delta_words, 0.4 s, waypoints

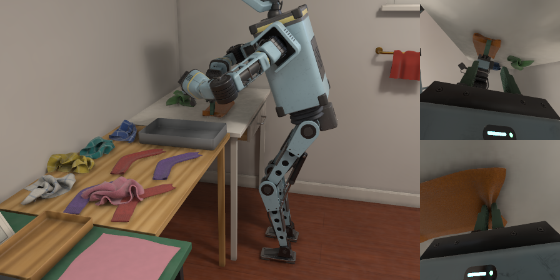R 0 690 2234, -5 100 2, -28 1 -96, 9. L -61 556 2073, 25 58 77, -95 0 31, 49. Base. Camera 1489, -1 36 93, 100 2 0

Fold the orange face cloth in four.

R right 1 up 17 away 2 tipaway 2 tipright 1 close 4 L right 0 B500500500
